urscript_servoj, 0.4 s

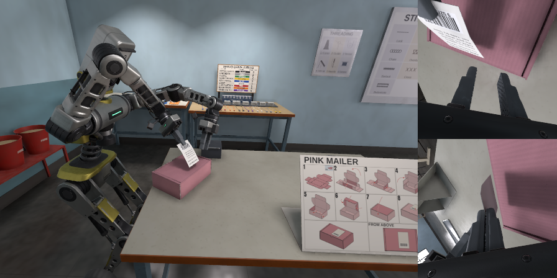R joints 143 -2 -128 115 -87 68 40, 435 -51 194, 63 -31 -71, -64 31 -71, 0. L joints 105 5 -110 50 -44 80 12, 530 -17 166, -18 -35 -92, 41 82 -39, 30. Torso joints 347. Base. Camera 611 -812 541, -7 92 -39, 100 9 4
servoj([2.4968, -0.0408, -2.2304, 2.0049, -1.5263, 1.1792, 0.7020]) # right
rq_move(255) # right
servoj([1.8353, 0.0958, -1.9275, 0.8798, -0.7592, 1.4037, 0.2098]) # left
rq_move(184) # left
set_torso([0.347])
set_base([0.000, 0.000, 0.0000])

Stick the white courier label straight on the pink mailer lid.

servoj([2.4739, -0.0551, -2.2465, 2.0096, -1.5529, 1.1676, 0.7340]) # right
servoj([1.8541, 0.0613, -1.9553, 0.9133, -0.7947, 1.3709, 0.2612]) # left
set_base([0.000, 0.000, -0.0002])
